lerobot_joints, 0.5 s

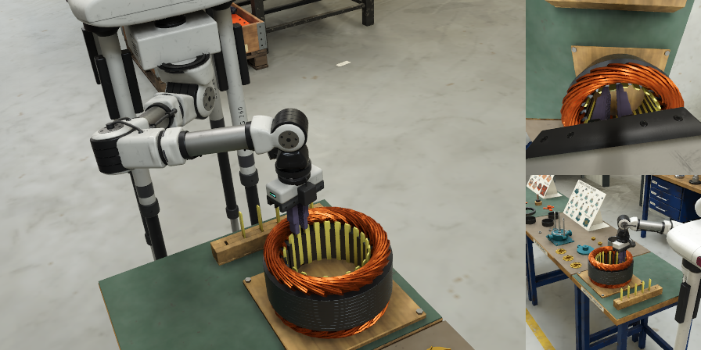R joints 44 99 -81 105 -79 97 -136, 714 77 957, -1 0 -100, -31 95 0, 12. Torso joints 593. Base. Camera 1635 -278 1725, -80 25 -54, 37 92 -11
{"j1.pos": 44.2, "j2.pos": 98.6, "j3.pos": -80.9, "j4.pos": 105.0, "j5.pos": -78.7, "j6.pos": 96.5, "j7.pos": -135.8, "grip.pos": 11, "t1.pos": 593.4, "forward.pos": 0.0, "left.pos": 0.0, "turn_left.pos": 0.0}

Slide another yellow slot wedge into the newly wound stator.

{"j1.pos": 44.2, "j2.pos": 98.7, "j3.pos": -80.9, "j4.pos": 105.0, "j5.pos": -78.7, "j6.pos": 96.6, "j7.pos": -135.8, "grip.pos": 22, "t1.pos": 593.4, "forward.pos": -0.1, "left.pos": 0.0, "turn_left.pos": 0.0}
